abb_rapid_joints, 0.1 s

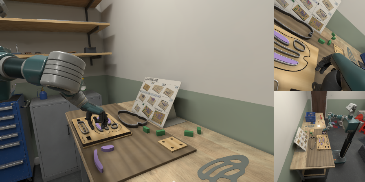R joints 84 51 -112 133 30 -83 107, 435 -130 96, 1 -1 -100, 97 -24 1, 31, tips 15 24 124, 24 70 126, 6 70 126, -10 40 66, -22 39 60. Torso joints 821. Base. Camera 244 -917 416, 46 87 -19, 88 -48 -5
MoveAbsJ [83.5,51.2,-112.1,133.2,30.4,-83.1,107.4], vmax, fine, tool0;
g_MoveTo 30.6;
Set_thumb [15.1,24.1,124.3];
Set_index [24.0,69.6,125.7];
Set_middle [5.9,69.9,125.7];
Set_ring [-10.0,40.5,65.8];
Set_little [-21.6,39.2,59.5];
Set_torso [821.2];
Set_base [0.0,0.0,0.0];

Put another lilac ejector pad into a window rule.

MoveAbsJ [86.8,67.4,-117.1,137.6,26.7,-72.2,96.8], vmax, fine, tool0;
g_MoveTo 30.4;
Set_thumb [14.9,23.9,124.3];
Set_index [23.8,69.9,125.7];
Set_middle [5.8,69.9,125.7];
Set_ring [-10.0,40.5,65.9];
Set_little [-20.8,38.7,59.6];
Set_torso [819.0];
Set_base [0.0,0.2,0.0];
